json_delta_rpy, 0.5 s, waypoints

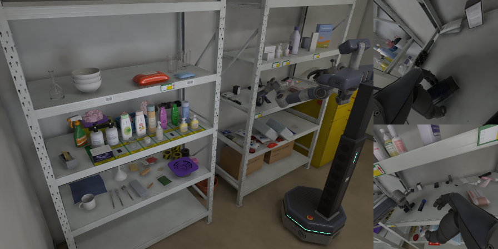R 400 -150 259, 18 76 -62, 97 -23 0, 64, tips 15 7 124, 24 86 125, 6 86 125, -10 40 66, -22 39 60. L 655 199 17, 0 0 -100, -59 -81 -1, 63, tips 15 -8 124, 23 -86 125, 7 -86 125, -10 -40 66, -21 -39 60. Base. Camera -821 1923 942, 74 -48 -47, -54 -84 0

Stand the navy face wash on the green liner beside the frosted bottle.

{"right": {"position": {"x": 0.0, "y": 0.1, "z": 0.0}, "thumb": {"thumb_x": 0.1, "thumb_y": 0.1, "thumb_z": 0.0}, "index": {"index_x": 0.0, "index_y": 0.2, "index_z": 0.0}, "middle": {"middle_x": 0.0, "middle_y": 0.2, "middle_z": 0.0}, "ring": {"ring_x": 0.0, "ring_y": 0.0, "ring_z": 0.1}, "little": {"little_x": 0.4, "little_y": 0.1, "little_z": -0.7}}, "left": {"position": {"x": -0.1, "y": -0.7, "z": 0.4}, "grip": 0.47, "thumb": {"thumb_x": 0.1, "thumb_y": -8.6, "thumb_z": 0.0}, "index": {"index_x": 0.3, "index_y": 10.1, "index_z": 0.0}, "middle": {"middle_x": 0.0, "middle_y": 10.0, "middle_z": 0.0}, "ring": {"ring_x": 0.0, "ring_y": -0.1, "ring_z": 0.0}, "little": {"little_x": -0.2, "little_y": -0.5, "little_z": -0.4}}, "base": {"forward": -0.1, "left": 0.0, "turn_left": 0.0}}
